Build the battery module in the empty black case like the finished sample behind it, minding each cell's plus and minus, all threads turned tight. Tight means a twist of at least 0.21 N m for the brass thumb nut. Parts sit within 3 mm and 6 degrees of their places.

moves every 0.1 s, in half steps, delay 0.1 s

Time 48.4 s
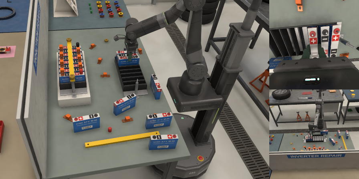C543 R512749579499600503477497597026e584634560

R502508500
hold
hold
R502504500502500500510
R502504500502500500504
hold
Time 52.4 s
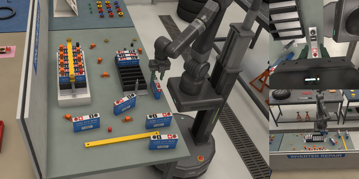C543 R552747532500600500598500521040e617630563

R500522502
R500508502
hold
R500500500500500500460
hold
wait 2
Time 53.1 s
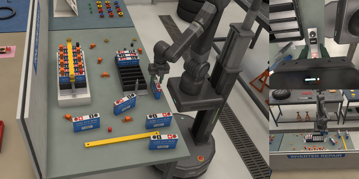C543 R552753532500600500598500521040e613630560

hold
hold
hold
hold
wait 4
R500472500
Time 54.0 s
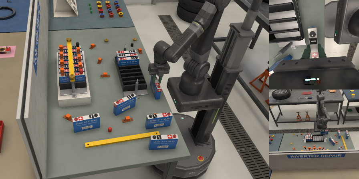C543 R552753532500600500598500521026e613630560

R496444504500496500500
R481416517500480500500
R463402532500462500500
R440424553500438500500
R425458569502420500500
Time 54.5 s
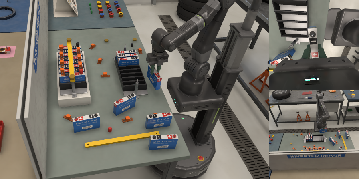C543 R547734537500600500591500541026e621631566

R417480576504412500500
R419486576504410500500
R423488577502410500500
R427488579502410500500
R431496579504410500500
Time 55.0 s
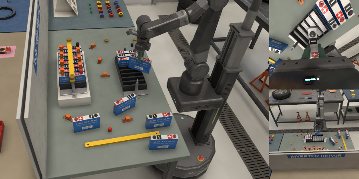C543 R525730557500600501531499595026e610630559

R437508573504416500500
R456528550502442500500
R479540525502472500500
R494528508502490500500
R500508502500496500500
